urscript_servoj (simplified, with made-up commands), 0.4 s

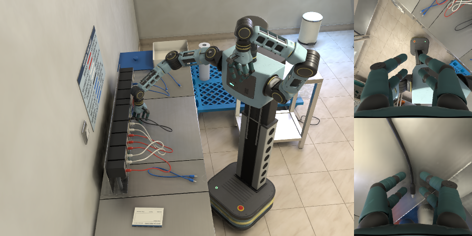R joints 49 66 -70 65 84 -66 -6, 455 -517 895, 0 1 -100, 100 5 0, 27, tips 18 -21 131, 19 21 131, -19 21 131, -19 -21 131. L joints 168 30 -119 83 -27 115 -40, 317 156 1500, 0 0 -100, 0 -100 0, 22, tips 19 19 131, 19 -19 131, -19 -19 131, -19 19 132. Torso joints 837. Base. Camera 1258 905 2325, -46 -59 -67, -76 65 -6
right: servoj([0.8480, 1.1506, -1.2286, 1.1262, 1.4600, -1.1564, -0.1042])
right: rq_move(194)
right: set_thumb([0.018, -0.021, 0.131])
right: set_index([0.019, 0.021, 0.131])
right: set_middle([-0.019, 0.021, 0.131])
right: set_ring([-0.019, -0.021, 0.131])
left: servoj([2.9398, 0.5168, -2.0834, 1.4423, -0.4725, 2.0143, -0.7007])
left: rq_move(206)
left: set_thumb([0.019, 0.019, 0.131])
left: set_index([0.019, -0.019, 0.131])
left: set_middle([-0.019, -0.019, 0.131])
left: set_ring([-0.019, 0.019, 0.132])
set_torso([0.837])
set_base([0.000, 0.000, 0.0000])

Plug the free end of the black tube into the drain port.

right: servoj([0.8263, 1.1198, -1.2317, 1.0852, 1.4529, -1.1204, -0.1060])
right: rq_move(193)
right: set_thumb([0.018, -0.022, 0.131])
right: set_index([0.019, 0.022, 0.131])
left: servoj([2.9350, 0.5114, -2.0837, 1.4359, -0.4732, 2.0137, -0.7028])
left: rq_move(205)
left: set_thumb([0.019, 0.019, 0.132])
set_base([0.000, 0.000, 0.0001])
